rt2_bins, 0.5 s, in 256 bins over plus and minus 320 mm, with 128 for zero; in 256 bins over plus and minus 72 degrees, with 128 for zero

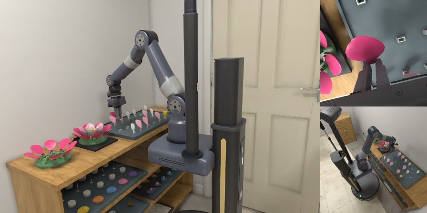R 505 -35 110, -7 0 -100, 1 -100 0, 11. Base. Camera -411 939 468, 52 -82 -22, -85 -53 -4

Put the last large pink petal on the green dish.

0 130 169 140 129 126 169 236 128 128 128
